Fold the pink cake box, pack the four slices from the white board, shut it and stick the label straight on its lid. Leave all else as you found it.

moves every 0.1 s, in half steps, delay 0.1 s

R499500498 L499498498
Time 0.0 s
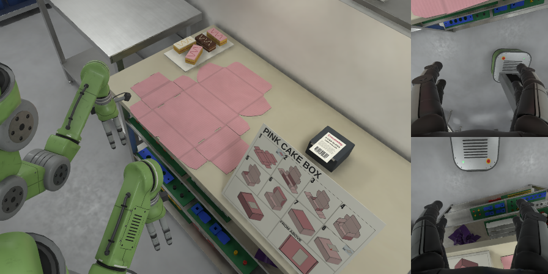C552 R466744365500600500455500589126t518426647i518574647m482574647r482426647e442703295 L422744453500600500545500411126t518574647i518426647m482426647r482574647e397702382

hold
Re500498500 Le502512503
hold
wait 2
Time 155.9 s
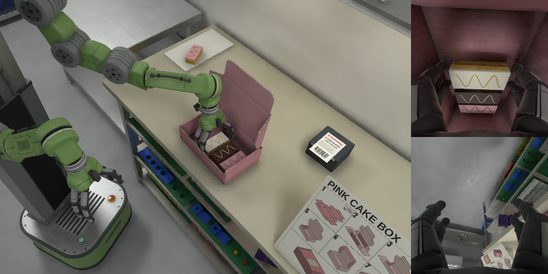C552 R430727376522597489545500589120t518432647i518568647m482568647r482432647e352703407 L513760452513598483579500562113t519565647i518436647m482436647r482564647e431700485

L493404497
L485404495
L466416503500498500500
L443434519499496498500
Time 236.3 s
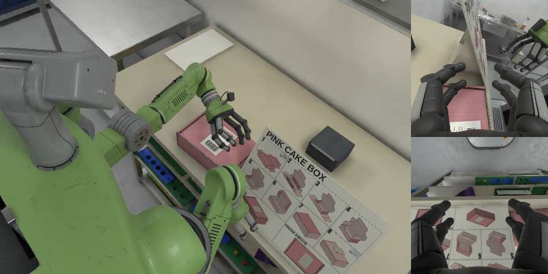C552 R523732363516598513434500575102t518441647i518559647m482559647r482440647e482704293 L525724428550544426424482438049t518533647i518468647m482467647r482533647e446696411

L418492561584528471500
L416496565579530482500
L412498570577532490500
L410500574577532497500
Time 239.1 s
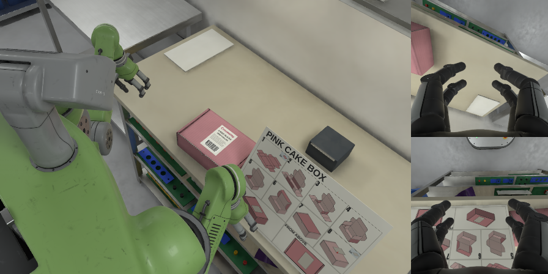C552 R523732363516598513434500575102t518441647i518559647m482559647r482440647e482703293 L441728487522597514413513547049t518533647i518467647m482467647r482533647e424701409

hold
hold
hold
hold
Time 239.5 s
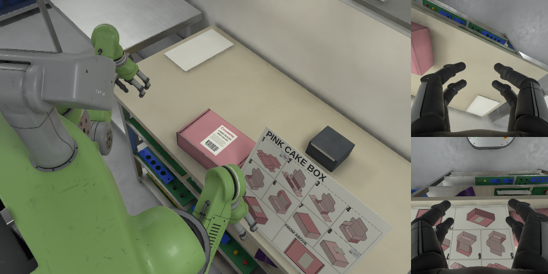C552 R523732363516598513434500575102t518441647i518559647m482559647r482440647e482703293 L441728487522597514413513547049t518533647i518467647m482467647r482533647e424701409

done
